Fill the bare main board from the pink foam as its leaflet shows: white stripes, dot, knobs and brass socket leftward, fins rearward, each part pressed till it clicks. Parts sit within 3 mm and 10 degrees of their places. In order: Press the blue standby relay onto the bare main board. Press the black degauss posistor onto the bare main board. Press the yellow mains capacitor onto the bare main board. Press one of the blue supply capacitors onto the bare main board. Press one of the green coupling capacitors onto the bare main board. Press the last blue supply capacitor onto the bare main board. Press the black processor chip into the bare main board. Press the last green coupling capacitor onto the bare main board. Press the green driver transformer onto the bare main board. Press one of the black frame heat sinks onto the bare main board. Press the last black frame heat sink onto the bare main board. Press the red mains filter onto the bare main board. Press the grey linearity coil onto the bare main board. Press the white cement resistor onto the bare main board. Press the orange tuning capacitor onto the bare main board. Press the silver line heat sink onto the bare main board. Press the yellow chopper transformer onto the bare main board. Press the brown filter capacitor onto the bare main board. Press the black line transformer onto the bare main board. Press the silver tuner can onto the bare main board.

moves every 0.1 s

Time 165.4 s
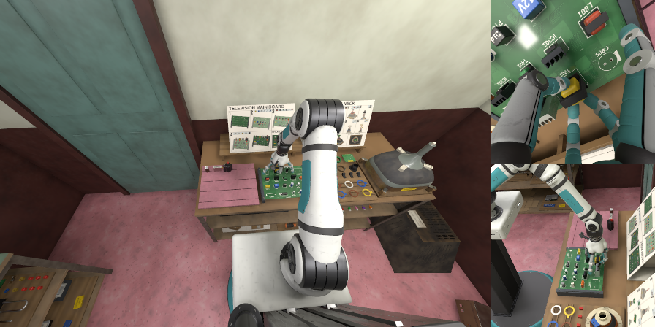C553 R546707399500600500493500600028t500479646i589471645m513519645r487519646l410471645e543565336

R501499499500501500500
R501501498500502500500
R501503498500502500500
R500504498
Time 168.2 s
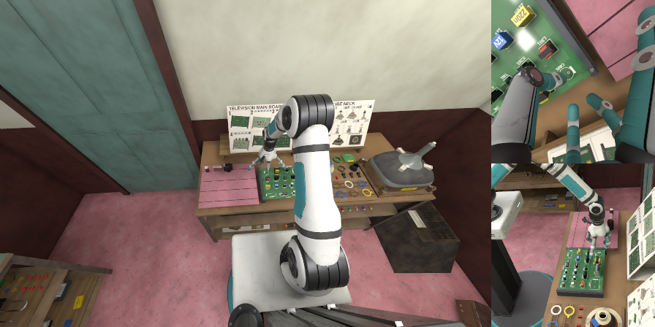C553 R524698400500600500495500600041t500472647i607465634m517523646r483523646l393466634e533560332

R446499502i507498494
R446499502l495498496
R447499502i502499498
R447499502i502499498
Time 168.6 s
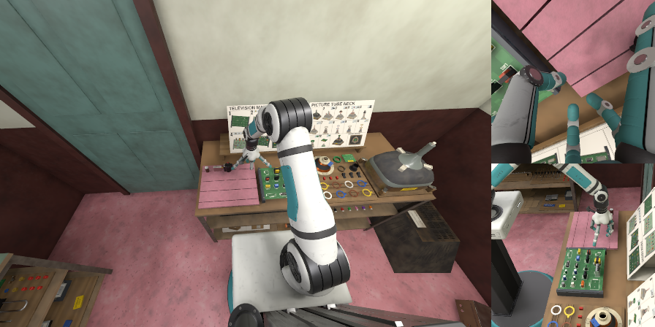C553 R501698402501600500495500600041t500471646i610464632m517523646r483524646l387463629e522563332

R447499502i504499496
R446499502i502499498
R446499502500499501500
R447499502
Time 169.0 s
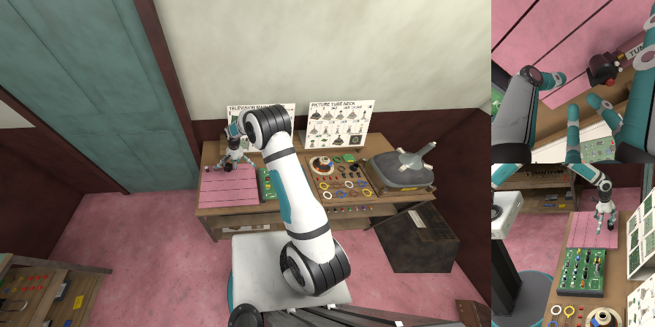C553 R478698403501600500494500600041t500471646i613463629m517523646r483524646l387463629e511568332

R447499502
R447500502
R446503502
R447509502501499501500
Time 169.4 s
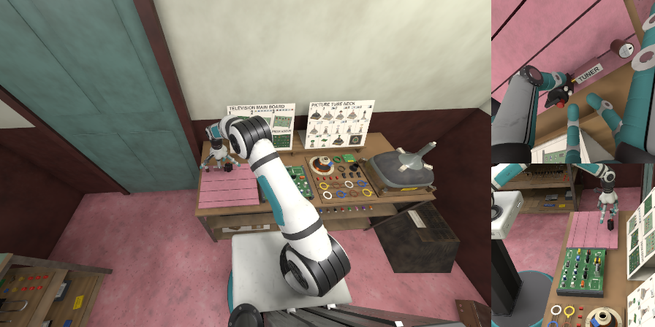C553 R457699404501600500494500600041t500471646i613463629m517523646r483524646l387463629e500577332

R448515501
R453518501
R461518501
R475512501
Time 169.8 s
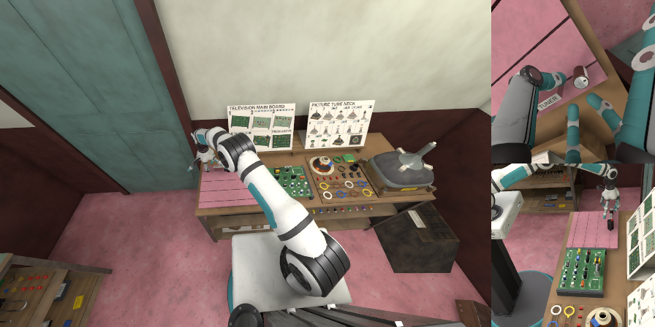C553 R436707405500600500493500600041t500471646i613463629m517523646r483524646l387463629e490593332

R488506500
R496501499
hold
hold
hold
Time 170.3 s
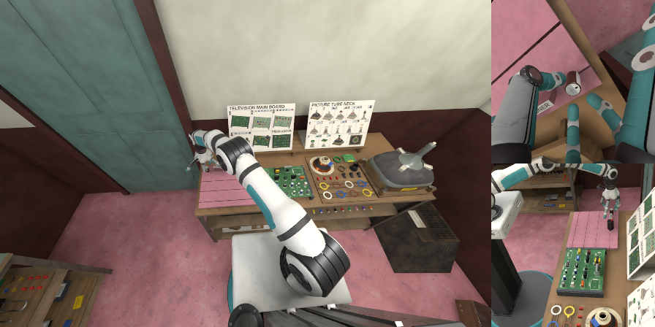C553 R434708405500600500493500600041t500471646i613463629m517523646r483524646l387463629e488597332

hold
hold
R502498499
hold
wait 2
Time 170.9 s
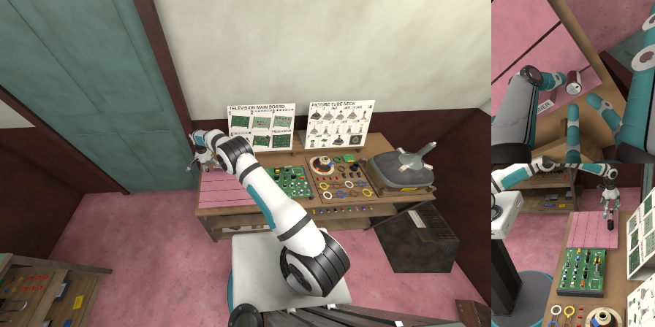C553 R434708405500600500493500600041t500471646i613463629m517523646r483524646l387463629e488597333

R501506499t500503500m498498500r502497500
R501513498t500505500m497496500r502496500
R501515498r503496500
R500510499500500500500t500505500m497496500r503496500
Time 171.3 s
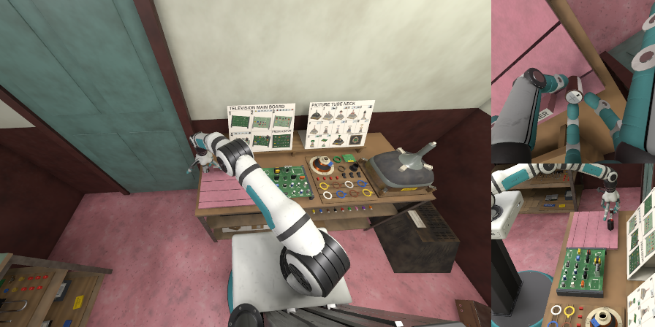C553 R434713405500600500493500600033t500476646i613463629m514520646r485520647l387463629e488600333

R501505499t500505500m497496500r503496500
R501501499t500505500m497496500r503496500
Rt500505500m497496500r503496500
Rt500505500m497496500r503496500
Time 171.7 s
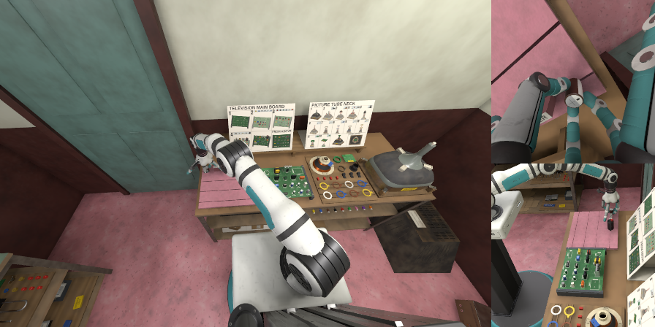C553 R434714405500600500493500600023t500481647i613463629m512516647r489516647l387463629e488602333

Rt500499500m500499500r503496500
Rt500501499m499498499r501499499
Rt500511494i498501502m494492495r505493495l502501501
Rt500521488i496502504m489485490r509487490l504501504
R501498499t500526483i493502506m486481485r513482486l506502505
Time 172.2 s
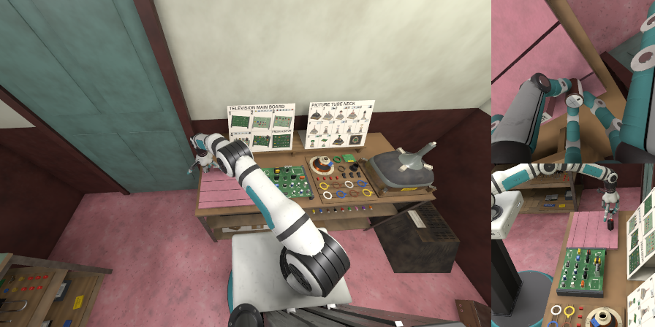C553 R434714405500600500493500600019t500483646i611464631m510515647r490514646l390464631e488602333

R501495499i493502506m486480486l506502505
R501490499i494502505m487480486r512483488l506502505
R504481499t500524485i494502505l506502505
R509473499i494502505l506502504
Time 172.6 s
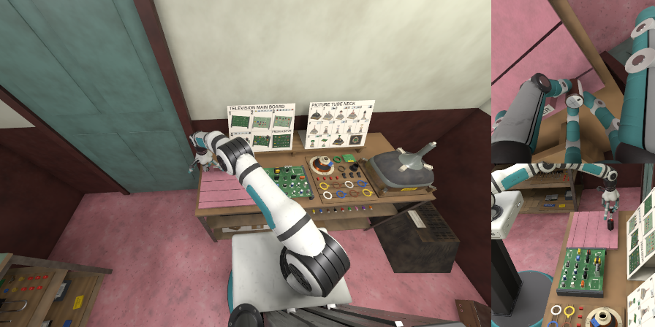C553 R435709405500600500493500600018t500483646i603466637m510515646r490513646l397466637e488598333

R522468498l506502504
R535468497l506502504
R547474496l507502504
R554483496
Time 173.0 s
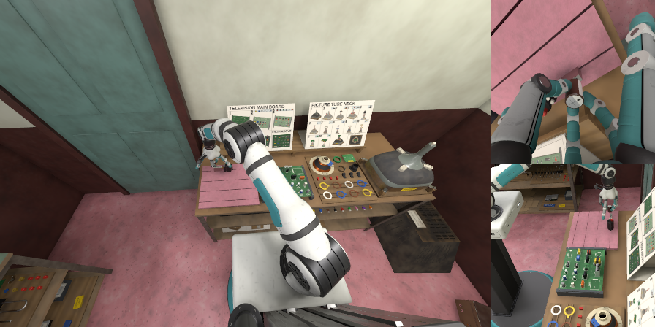C553 R450698404500600500493499600018t500483646i600467640m510515646r490513646l405469642e495581331

R556491496
R556496496l504501502
R556499496
R556499496
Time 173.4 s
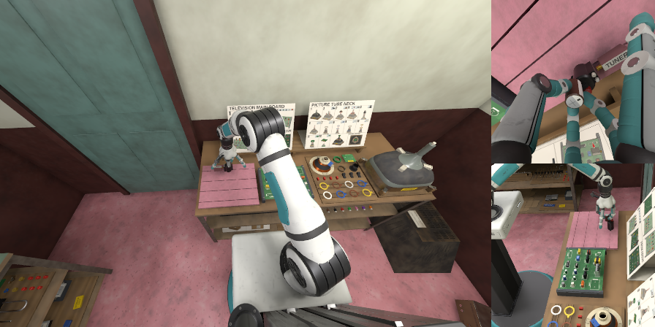C553 R474697402500600500493500600018t500483646i600467640m510515646r490513646l409470644e507570331

R556498496l502501501
R556498495
R556499496
R556499496
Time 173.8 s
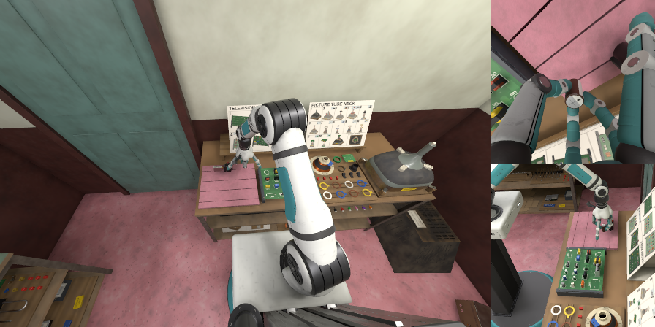C553 R497697401500600500493500600018t500483646i600467640m510515646r490513646l410471645e518563331

R556500496
R556502496
R554509496
R551515496
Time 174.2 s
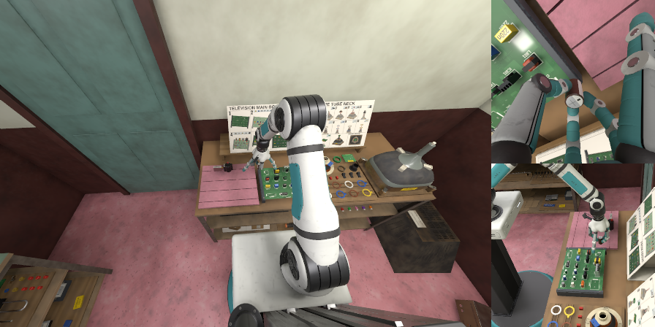C553 R520700399499600500493500600018t500483646i600467640m510515646r490513646l410471645e529561331

R540518497
R528518497m488479485r513484487l501500500
R515513498
R506507499
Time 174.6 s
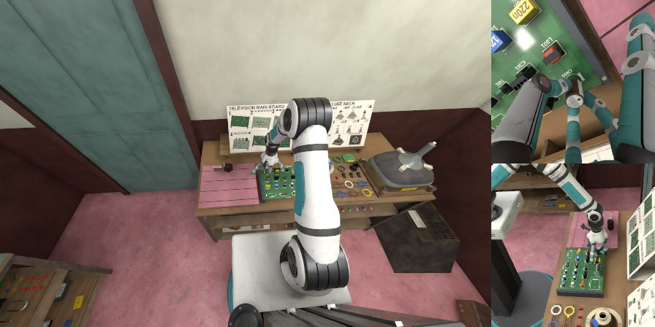C553 R530706399500600500493500600018t500483646i600467640m511515646r491514646l411471645e535564334

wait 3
R501499499
hold
hold
R500500498500499500500
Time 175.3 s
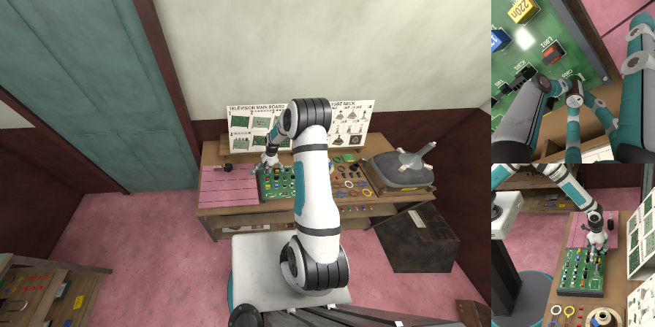C553 R530707399500600500493500600018t500483646i600467640m511515646r491514646l411471645e535564335

R500502498
R500504498
R501505499
R501505499r512484488
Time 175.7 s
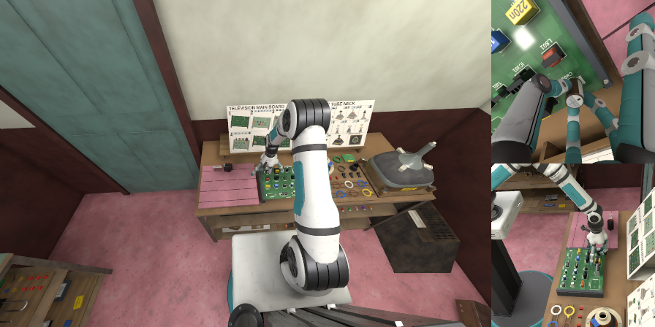C553 R530708398500600500492500600018t500483646i600467640m511515646r491514645l411471645e535565336

R501506499
R501509499
R501510499
Rt500524484m486481487r512483488
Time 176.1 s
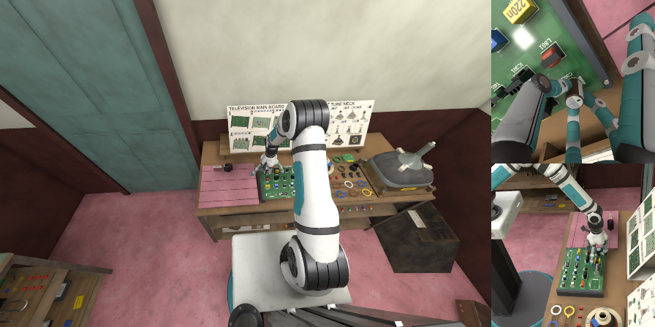C553 R530709399500600500492500600018t500483646i600467640m511514646r491513645l411471645e535566337

R501505498
R501500498
R501497499
hold
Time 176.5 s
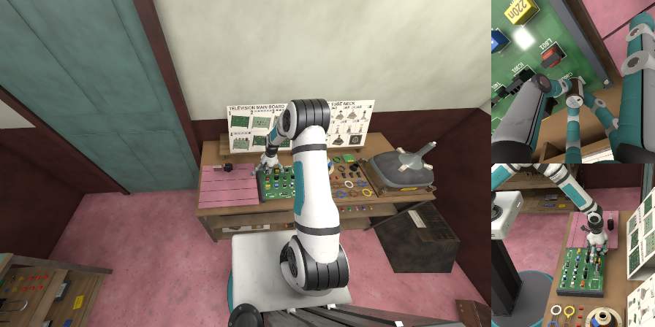C553 R530709398500600500492500600018t500483646i600467640m511515647r491514646l411471645e535565336

hold
R501497499t500518489m489485490r509486491
Rt500506497m496495497r503495497
R501497499t500499500m500500499r500500499
R501496499m500501500r500501500
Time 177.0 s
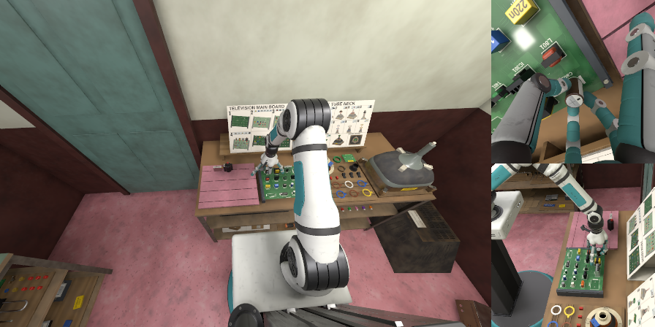C553 R530708398500600500492500600022t500481647i600467640m512517647r490515646l411471645e535565335

R501493499m500500499
R500489499t500500499m500500499r500500499
R500482499t500498499m501501499r498502499
R498476500t500493500i504499497m504505500r495506500l492498496
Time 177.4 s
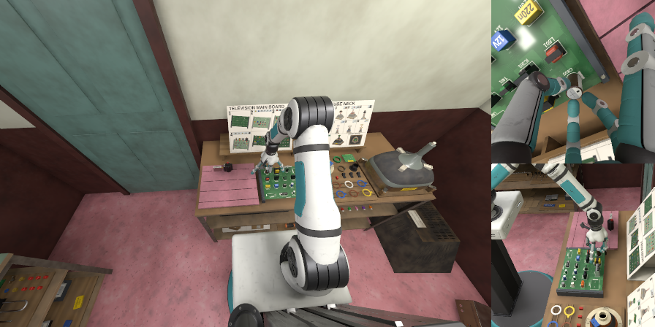C553 R530704398500600500492500600024t500481646i600467640m512518647r489516646l411471645e535562333

R490473501t500489500i507498495m506508500r493509500l485495491
R480476502t500488501m507509500r492510501l484495490
R466484504t500489500i507498494m507508500r493509500l485495490
R454491507i506498495l489497492
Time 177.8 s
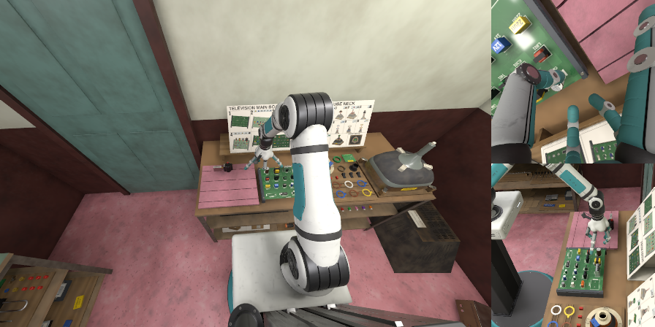C553 R519694400500600500492500600051t500466646i607465634m520527646r481527646l392465634e531558330

R447497507i506498494r498503500l493498494
R445499507
R445500507
R446499507i504499496l496499496
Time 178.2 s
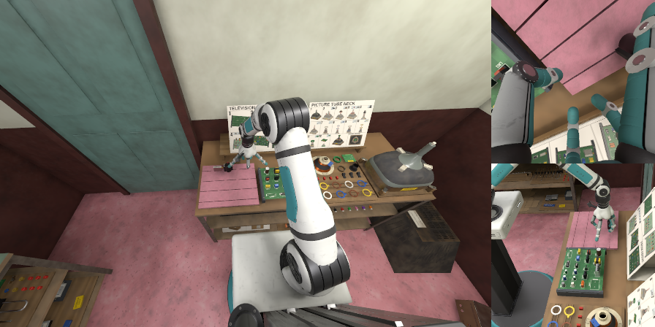C553 R496694403501600500492500600055t500464646i609465633m521529647r479529646l391465633e520562331

R446500507i504499496l496499496
R447502507
R452508506l496498496
R459514505500501501500
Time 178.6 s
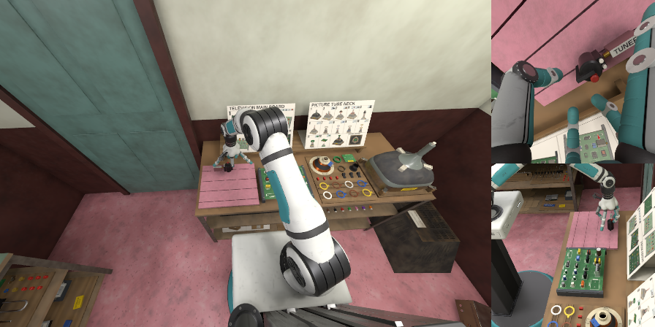C553 R474697406501600500492500600055t500464646i609465633m521529647r479529646l390464632e509570333

R473518503
R487519502
R496513500
R500506499l499500499
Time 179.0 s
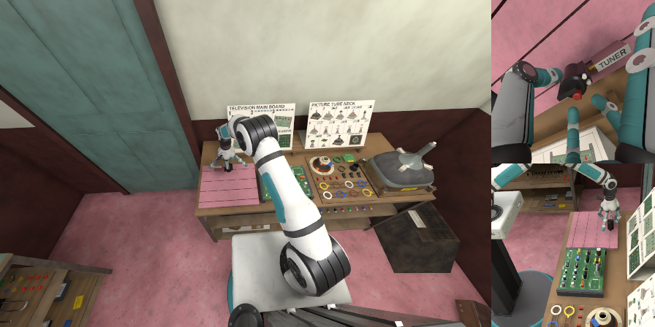C553 R468704407500600500493500600055t500464646i609465633m522529647r479529646l388463630e504578335

R501501499
hold
hold
hold
R501508499t500502500m498498500r501498500
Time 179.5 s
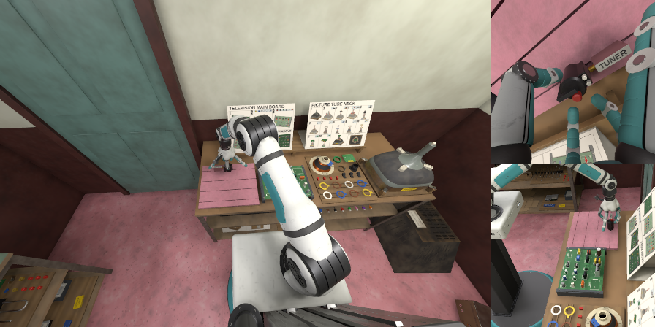C553 R468704407500600500493500600055t500464646i609465633m522529647r479529646l389464631e504579335

R501517498t500504500m497496500r502497500
R501519498
R501514499t500504500m497496500r502497500
R501508499t500504500m497496500r502497500
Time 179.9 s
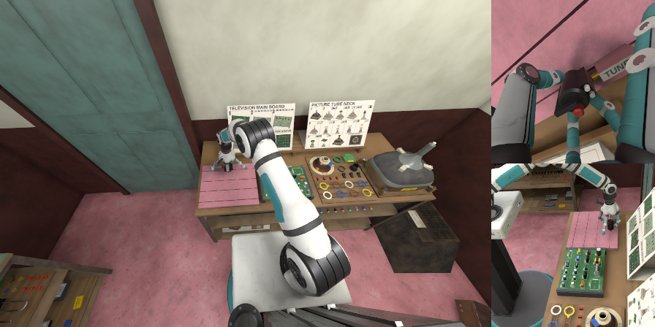C553 R468711407500600500493500600048t500468646i609465633m519526647r481526646l389464631e503583337

Rt500504500m497496500
Rt500504500m497496500r502497500
Rt500504501m497496500r502497501
Rt500504501m499500500r502497501
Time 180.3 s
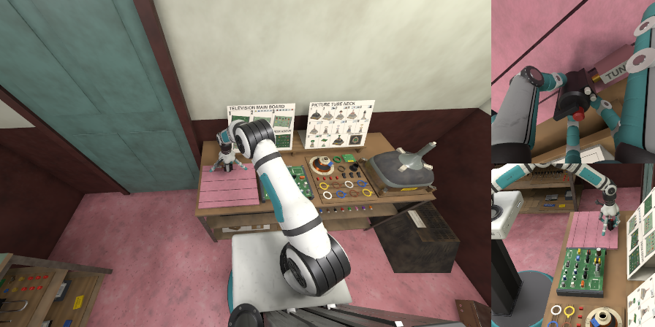C553 R468712407500600500493500600039t500473646i609465633m516522647r483523646l389464631e503584337

Rt500499500r503496500
Rm500500499r503495499
Rt500501499m499498499r501499499
Rt500512496i502499498m494492496r505493496l500500499
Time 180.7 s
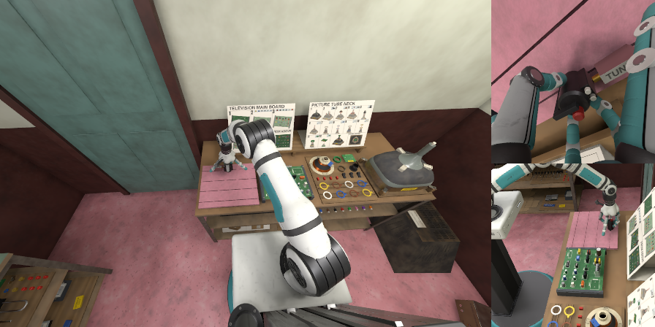C553 R468712407500600500493500600037t500472647i609465633m516522647r485520647l389464631e503584337

Rt500519492i499500501m491487493r508489493l503501503
Rt500520490i496501503m489486492r510487492l506502505
Ri495502504m490485492r510486492l506502505
Ri494502504m489485491l506502505
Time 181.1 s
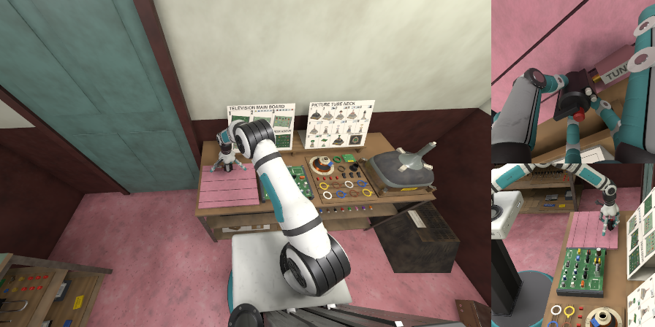C553 R468712407500600500493500600034t500476646i605466636m515522646r486520646l395466636e503584337

Rt500519490i494502504m489484491l506502504
Ri494502504r511486491l504501503
Rt500520489i493502504
R501496500i493502504m488483490r511485491
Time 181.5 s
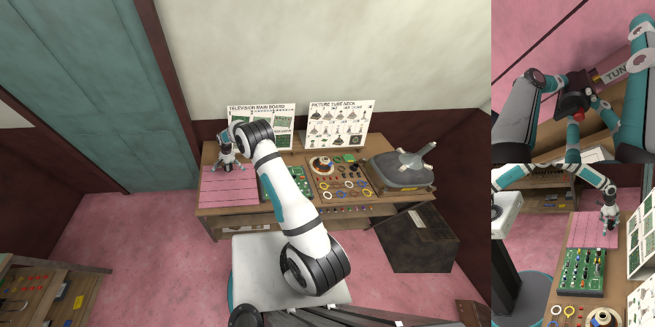C553 R468712407500600500493500600033t500476646i598468641m515521646r486519646l401468641e503584337

R501491499t500521489i494502503l499500499
R503482499t500521488i494502503r512485490
R507474499t500522488m488482489r512484490
R518467499t500524486i497501502m486481488r513483488l502501501
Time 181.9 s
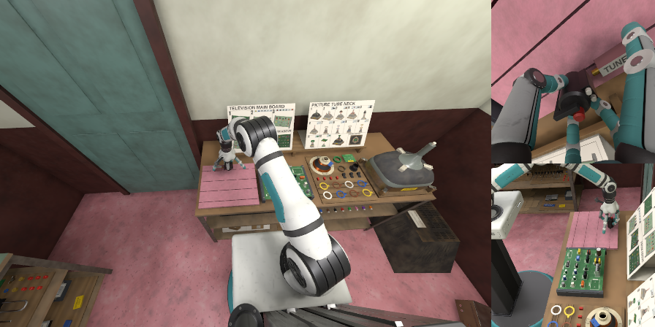C553 R469706407500600500493500600033t500476646i591471644m515521646r486519646l401468640e505579335

R530465498m486480487r514482488l504501502
R541467497
R548472496i499500500r514483488l504501502
R552481496l504501502
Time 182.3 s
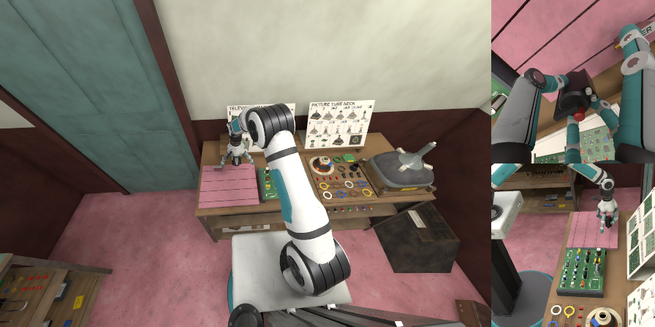C553 R482694406500600500493500600033t500476646i590471645m515521646r486519646l405469642e514566332

R553490497l504502502
R553496496
R553497496l503501502
R553498496
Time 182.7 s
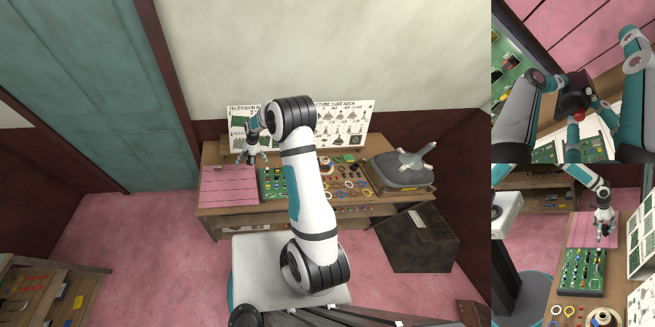C553 R504691405499600500493500600033t500476646i589471645m515521646r486519646l408471644e525560330

R553498496
R553499496
R553498497l499500499
R553498496
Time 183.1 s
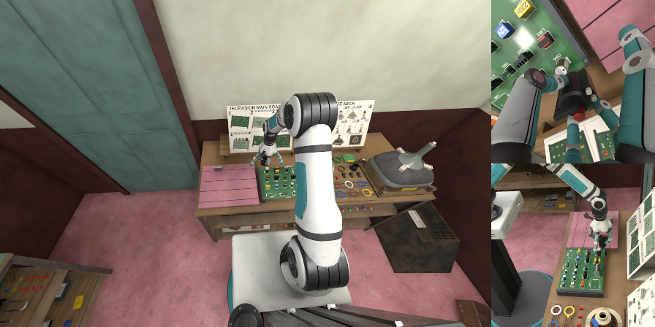C553 R529691403499600500493500600033t500476646i589471645m515521646r486519646l410471645e535558330

R552499496
R552499496l501500500
R553499496
R553498496
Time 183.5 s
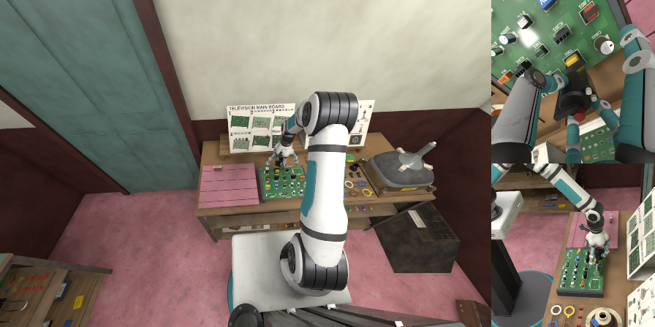C553 R551691402499600500493500600033t500476646i589471645m515521646r486519646l410471645e545557329

R552498496
R551499497
R548500497500499499500
R538504497
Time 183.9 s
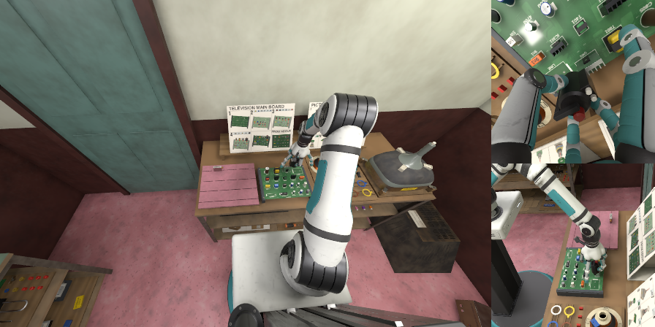C553 R573691401500600500492500600033t500476646i589471645m515521646r486519646l411471645e555559329

R526509497
R514517498
R505522499
R501522499
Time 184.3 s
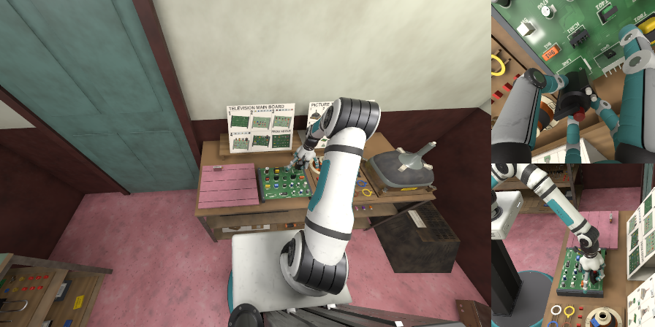C553 R580698400500600500492500600033t500476646i589471645m515521646r486519646l411471645e560564331

R500518499
R500511499
R500504500
R500501499
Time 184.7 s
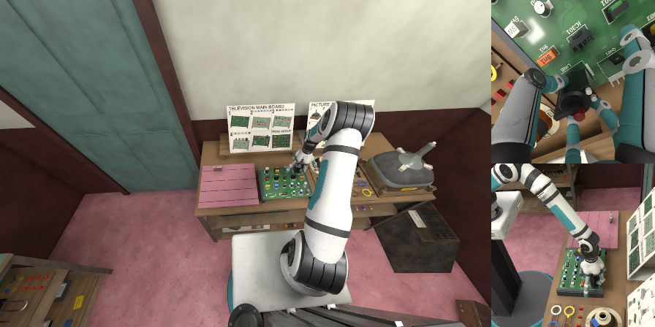C553 R580704400500600500492500600033t500476646i589471645m515521646r486519646l411471645e560567334

hold
hold
Rt500525485m485481487r513484489
hold
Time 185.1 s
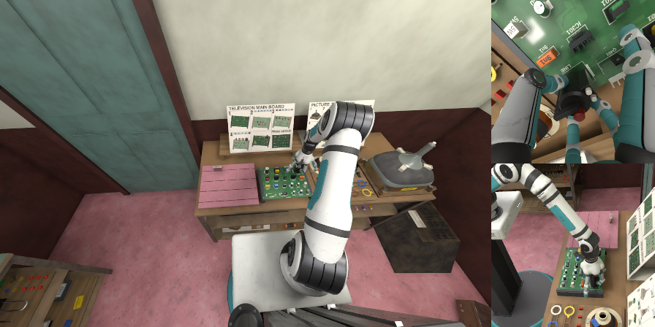C553 R580705400500600500492500600033t500476646i589471645m515521646r486519646l411471645e560567334

hold
R499498499
hold
hold
hold
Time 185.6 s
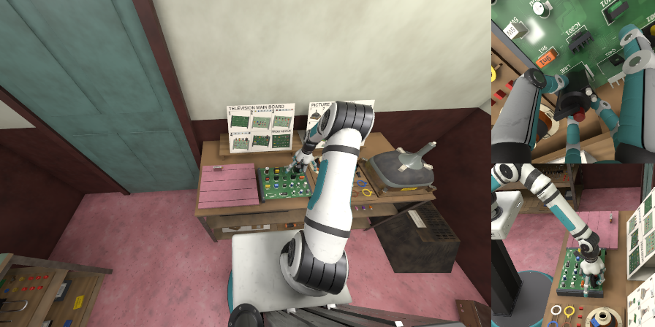C553 R580705400500600500492500600033t500476646i589471645m514522646r486519646l411471645e560567334

R500499500501499500500
R499500500501498500500
R500502499500498500500
R500504499
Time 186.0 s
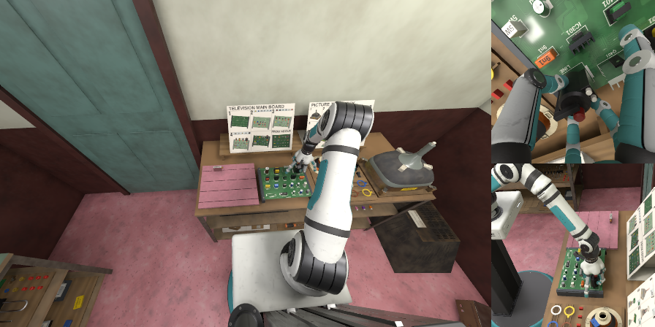C553 R580706400500600500490500599033t500476646i589471645m514522646r486519646l411471645e560567334

R500505499
R500505499
R500508499
R500509499
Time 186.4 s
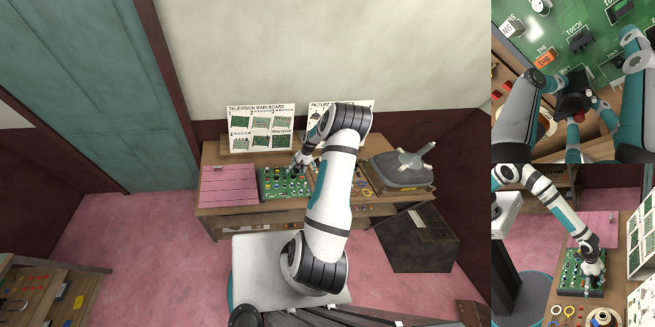C553 R580707401500600500490500599033t500476646i589471645m514521646r486519646l411471645e561568335

R500509499m487481488r513482488
hold
R500503499
R500498499
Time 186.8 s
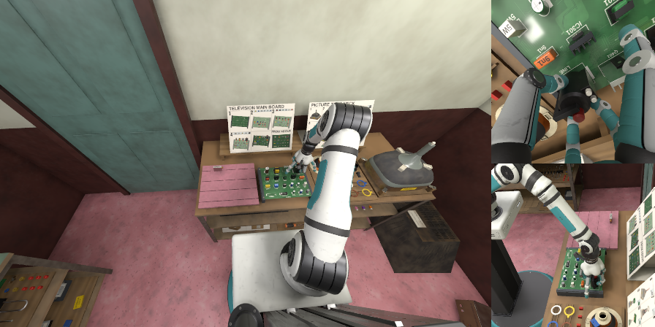C553 R580706401500600500490500599032t500476646i589471645m515521646r486519645l411471645e561569335

R500497499
hold
hold
Rt500513494m493490495r507491495
Rt500499500m500499500r500499500
